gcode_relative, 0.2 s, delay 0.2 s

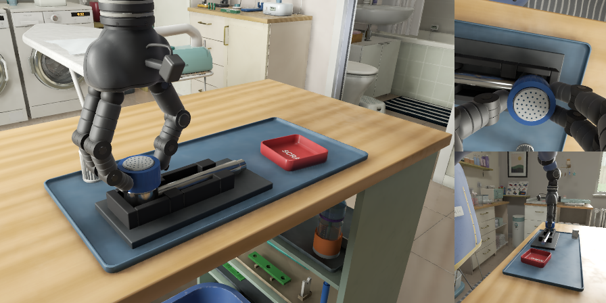R 573 175 85, 0 0 -100, 15 99 0, 43, tips 0 -34 175, 15 32 177, -15 32 177. Camera 208 477 321, 54 -73 -42, -80 -60 2

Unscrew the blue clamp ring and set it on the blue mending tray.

G91 G1 X0.3 Y0.3 Z0.4 A0.1 B0.1 C21.1 S28.8
